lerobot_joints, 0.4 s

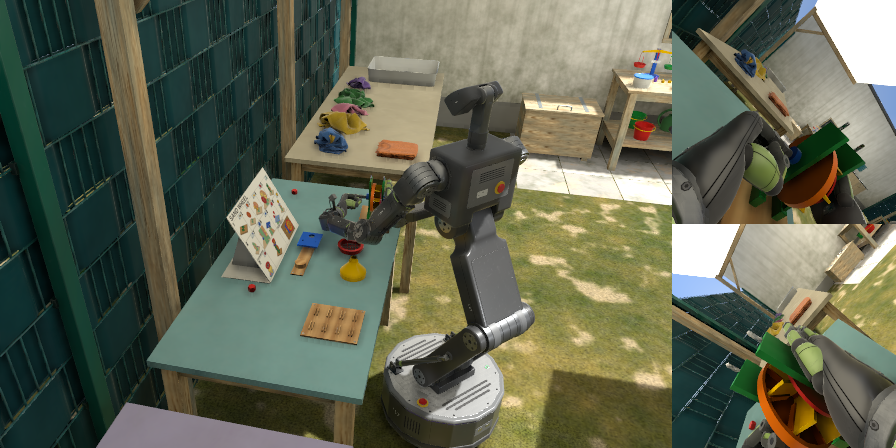R joints 34 0 -82 74 123 93 11, 524 41 137, 94 33 4, 33 -94 -2, 30, tips 56 103 75, 26 143 97, 4 153 102, -17 145 97, -40 123 85. L joints 28 16 -17 49 -57 69 160, 526 85 111, -28 -96 3, -96 27 -6, 0, tips 21 -44 80, 17 -49 125, 6 -44 75, -10 -40 67, -22 -38 60. Torso joints 464. Base. Camera -1195 1392 1282, 71 -48 -52, -55 -84 2
{"right_j1.pos": 33.8, "right_j2.pos": -0.1, "right_j3.pos": -82.3, "right_j4.pos": 74.1, "right_j5.pos": 123.3, "right_j6.pos": 92.7, "right_j7.pos": 11.3, "right_grip.pos": 31, "right_thumb_x.pos": 55.5, "right_thumb_y.pos": 103.5, "right_thumb_z.pos": 74.7, "right_index_x.pos": 26.5, "right_index_y.pos": 143.0, "right_index_z.pos": 97.3, "right_middle_x.pos": 3.9, "right_middle_y.pos": 153.3, "right_middle_z.pos": 101.9, "right_ring_x.pos": -17.4, "right_ring_y.pos": 145.0, "right_ring_z.pos": 97.5, "right_little_x.pos": -39.9, "right_little_y.pos": 122.8, "right_little_z.pos": 85.4, "left_j1.pos": 28.0, "left_j2.pos": 15.9, "left_j3.pos": -16.8, "left_j4.pos": 49.3, "left_j5.pos": -57.4, "left_j6.pos": 69.2, "left_j7.pos": 160.0, "left_grip.pos": 0, "left_thumb_x.pos": 21.1, "left_thumb_y.pos": -44.3, "left_thumb_z.pos": 80.2, "left_index_x.pos": 17.4, "left_index_y.pos": -48.7, "left_index_z.pos": 124.8, "left_middle_x.pos": 6.4, "left_middle_y.pos": -43.7, "left_middle_z.pos": 74.5, "left_ring_x.pos": -10.2, "left_ring_y.pos": -40.3, "left_ring_z.pos": 66.6, "left_little_x.pos": -22.2, "left_little_y.pos": -38.4, "left_little_z.pos": 59.8, "t1.pos": 464.3, "forward.pos": 0.0, "left.pos": 0.0, "turn_left.pos": 0.0}

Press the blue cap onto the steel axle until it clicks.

{"right_j1.pos": 33.8, "right_j2.pos": -0.3, "right_j3.pos": -82.1, "right_j4.pos": 73.7, "right_j5.pos": 123.1, "right_j6.pos": 92.6, "right_j7.pos": 11.7, "right_grip.pos": 31, "right_thumb_x.pos": 55.9, "right_thumb_y.pos": 103.2, "right_thumb_z.pos": 74.4, "right_index_x.pos": 26.4, "right_index_y.pos": 143.1, "right_index_z.pos": 97.2, "right_middle_x.pos": 3.9, "right_middle_y.pos": 153.3, "right_middle_z.pos": 101.9, "right_ring_x.pos": -17.3, "right_ring_y.pos": 145.0, "right_ring_z.pos": 97.5, "right_little_x.pos": -40.2, "right_little_y.pos": 122.2, "right_little_z.pos": 86.0, "left_j1.pos": 28.0, "left_j2.pos": 15.8, "left_j3.pos": -17.0, "left_j4.pos": 49.3, "left_j5.pos": -57.5, "left_j6.pos": 69.3, "left_j7.pos": 160.0, "left_grip.pos": 0, "left_thumb_x.pos": 21.2, "left_thumb_y.pos": -44.1, "left_thumb_z.pos": 80.5, "left_index_x.pos": 17.3, "left_index_y.pos": -46.0, "left_index_z.pos": 123.9, "left_middle_x.pos": 6.2, "left_middle_y.pos": -43.5, "left_middle_z.pos": 75.2, "left_ring_x.pos": -10.3, "left_ring_y.pos": -40.3, "left_ring_z.pos": 66.7, "left_little_x.pos": -22.5, "left_little_y.pos": -38.3, "left_little_z.pos": 60.5, "t1.pos": 464.3, "forward.pos": 0.1, "left.pos": 0.0, "turn_left.pos": 0.0}
